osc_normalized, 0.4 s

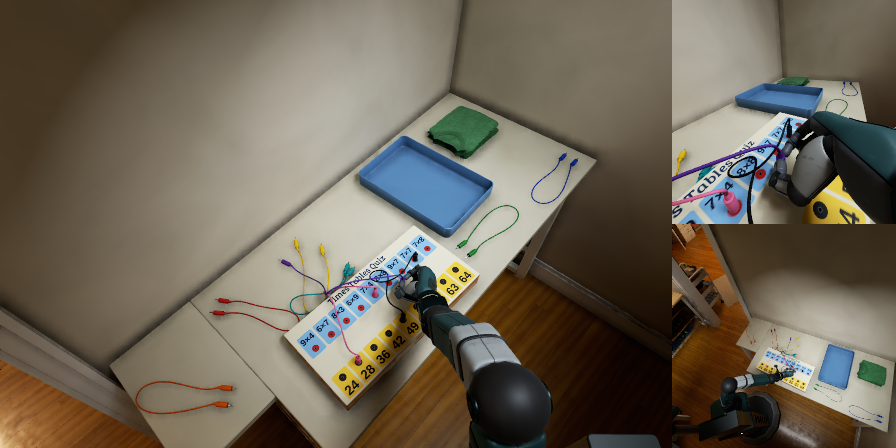R 168 -548 93, 57 -40 -72, -58 -82 0, 2, tips 18 35 107, 18 57 108, 7 45 62. Base. Camera 248 27 1098, 8 -61 -79, -100 -2 -8

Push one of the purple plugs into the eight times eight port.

[0.136, -0.119, -0.032, -0.002, 0.057, 0.093, 1.00, 0.000, 0.000, 0.000, 0.000, 0.000, 0.000, 0.000, 0.000, 0.000, 0.000, 0.000, 0.000]
